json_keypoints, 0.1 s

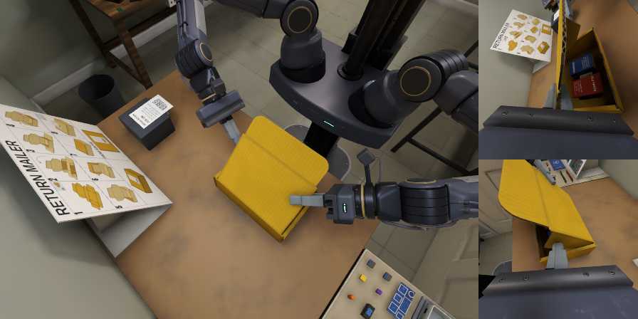R 483 -63 123, 15 75 -64, 98 -20 1, 0. L 511 140 137, 45 -76 -47, -69 4 -72, 6. Base. Camera 713 165 643, -33 -33 -88, -68 74 -2
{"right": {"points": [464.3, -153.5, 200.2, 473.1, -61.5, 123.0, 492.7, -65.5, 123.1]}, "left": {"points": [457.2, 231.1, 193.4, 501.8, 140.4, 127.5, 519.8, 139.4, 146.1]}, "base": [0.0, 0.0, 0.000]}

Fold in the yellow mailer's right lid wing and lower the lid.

{"right": {"points": [464.2, -151.8, 197.5, 470.8, -59.1, 121.0, 490.7, -62.7, 121.0]}, "left": {"points": [455.2, 230.5, 190.4, 501.8, 139.7, 126.5, 515.7, 138.7, 141.3]}, "base": [0.0, 0.1, 0.000]}
